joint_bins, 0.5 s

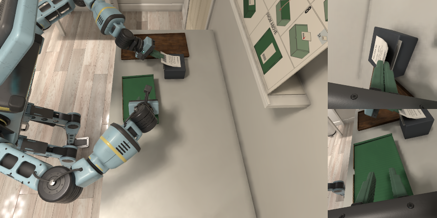R joints 126 35 -89 77 -48 62 -56, 615 -73 157, 0 77 -64, 100 -1 -1, 28. L joints 141 38 -119 97 -137 48 -6, 715 206 115, 82 -4 -57, -57 3 -82, 0. Torso joints 318. Base. Camera 634 -534 898, 7 48 -87, 99 -10 3

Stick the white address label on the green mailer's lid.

128 128 128 129 128 128 129 65 147 118 131 103 172 122 92 0 128 128 128 128
